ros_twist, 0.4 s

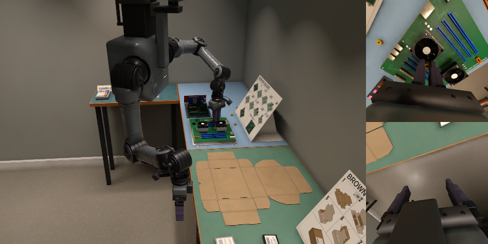R 313 -447 99, 0 0 -100, 24 -97 0, 94. L 297 365 86, 0 0 -100, -60 -80 0, 14. Base. Camera 578 -1293 897, -25 86 -45, 96 28 -1

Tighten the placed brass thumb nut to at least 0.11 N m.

right_twist: {linear: {x: 0.000, y: 0.000, z: 0.000}, angular: {x: 0.00, y: 0.00, z: 0.00}}
right_gripper: {position: 0.094}
left_twist: {linear: {x: 0.000, y: 0.000, z: 0.000}, angular: {x: 0.00, y: 0.00, z: -2.10}}
left_gripper: {position: 0.009}
cmd_vel: {linear: {x: 0.000, y: 0.000}, angular: {z: 0.000}}
